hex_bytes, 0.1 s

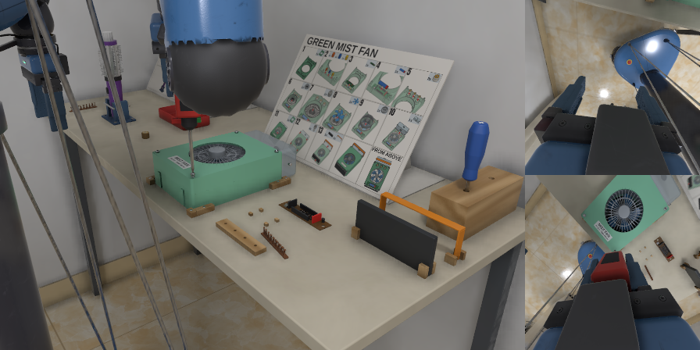R -131 209 812, -3 96 26, 99 0 12, 46. L -407 284 874, 0 100 0, 61 0 -79, 94. Base. Camera 451, 0 42 91, 100 0 0

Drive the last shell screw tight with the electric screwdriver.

7F6802827800800800B43800800800800800800000800800800
